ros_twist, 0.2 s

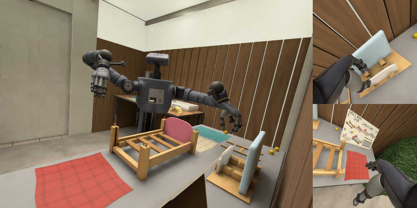R 443 -361 293, 0 0 -100, 100 0 0, 96, tips 15 -12 123, 21 106 124, 4 106 125, -13 107 122, -28 104 102. L 633 254 200, 0 -1 -100, -87 -50 0, 26, tips 15 -26 124, 24 -67 126, 6 -67 125, -10 -40 66, -21 -39 59. Base. Camera 1195 -282 390, -95 26 -16, 24 96 13

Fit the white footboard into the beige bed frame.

right_twist: {linear: {x: 0.000, y: 0.000, z: 0.000}, angular: {x: 0.00, y: 0.00, z: 0.00}}
right_gripper: {position: 0.096}
right_thumb: {thumb_x: 0.000, thumb_y: 0.000, thumb_z: 0.000}
right_index: {index_x: 0.000, index_y: 0.000, index_z: 0.000}
right_middle: {middle_x: 0.000, middle_y: 0.000, middle_z: 0.000}
right_ring: {ring_x: 0.000, ring_y: 0.000, ring_z: 0.000}
right_little: {little_x: 0.000, little_y: 0.000, little_z: 0.000}
left_twist: {linear: {x: 0.049, y: 0.037, z: -0.180}, angular: {x: 0.03, y: 0.00, z: 0.20}}
left_gripper: {position: 0.026}
left_thumb: {thumb_x: 0.000, thumb_y: 0.000, thumb_z: 0.000}
left_index: {index_x: 0.000, index_y: 0.000, index_z: 0.000}
left_middle: {middle_x: 0.000, middle_y: 0.000, middle_z: 0.000}
left_ring: {ring_x: 0.000, ring_y: 0.000, ring_z: 0.000}
left_little: {little_x: 0.000, little_y: 0.000, little_z: 0.000}
cmd_vel: {linear: {x: 0.000, y: 0.000}, angular: {z: 0.00}}
